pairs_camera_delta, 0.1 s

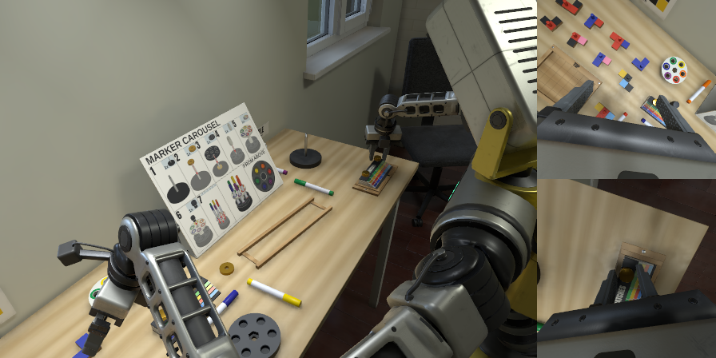R 385 -79 1317, 4 70 71, 100 1 -7, 34. L -256 218 604, -47 70 54, 12 -56 82, 110. Base. Camera 732, -3 -83 -56

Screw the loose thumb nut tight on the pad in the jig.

R: position x=+0 y=+0 z=+0 rotation rx=-7.5 ry=-0.1 rz=+0.6 | L: position x=+0 y=+0 z=+0
